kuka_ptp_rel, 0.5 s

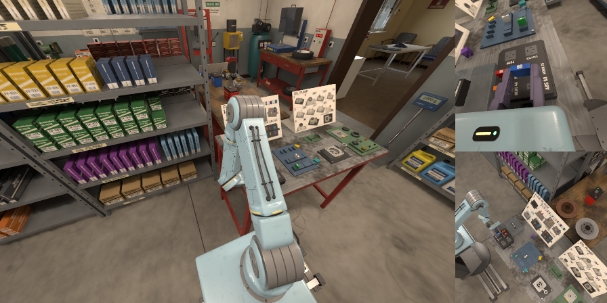R joints 10 48 12 140 -122 99 -23, 377 -188 972, -3 -96 -28, -100 4 -2, 28. Torso joints 590. Base. Camera 16 154 1582, 67 -27 -69, -38 -93 0

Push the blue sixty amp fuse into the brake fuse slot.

PTP_REL {A1 -2.22, A2 3.12, A3 -0.48, A4 0.72, A5 -1.93, A6 3.36, A7 2.39}
GRIP(0.0)
SET_torso({t1 -1.5})
